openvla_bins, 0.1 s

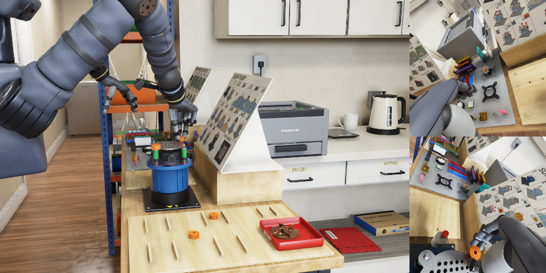R -78 -4 1266, 3 97 24, 32 -24 92, 18, tips 13 27 124, 23 60 126, 6 61 125, -10 43 56, -22 42 51. L -318 -99 1527, 1 98 20, -85 11 -52, 96, tips 15 12 123, 21 -106 124, 4 -106 125, -13 -107 122, -28 -104 102. Base. Camera 446, -1 -98 -20

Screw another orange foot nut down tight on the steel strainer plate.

128 128 128 127 144 131 8 129 128 128 128 128 128 128 127 128 128 128 128 128 128 128 128 128 128 128 128 128 255 128 128 128 128 128 128 128 128 128 128 128 128 128 128 128 128 128 128
